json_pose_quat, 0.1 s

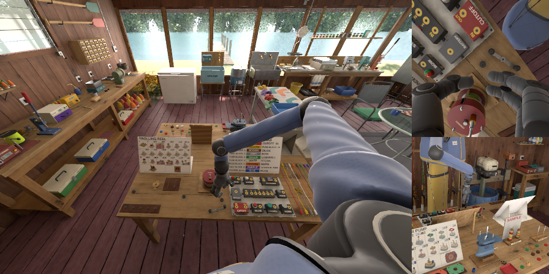R 533 -305 112, -2 -8 -100, -38 92 -7, 24, tips 0 -24 159, 15 22 160, -15 23 160. Base. Camera 136 -40 937, 72 -28 -63, -37 -93 0
{"arm": {"position": [0.533, -0.305, 0.112], "rotation": [0.015, 0.194, -0.980, 0.037], "gripper": 0.024, "thumb": [0.000, -0.024, 0.159], "index": [0.015, 0.022, 0.160], "middle": [-0.015, 0.023, 0.160]}, "base": [0.000, 0.000, 0.000]}

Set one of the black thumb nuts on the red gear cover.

{"arm": {"position": [0.524, -0.307, 0.065], "rotation": [0.012, 0.215, -0.976, 0.041], "thumb": [0.000, -0.025, 0.159], "middle": [-0.015, 0.022, 0.160]}}
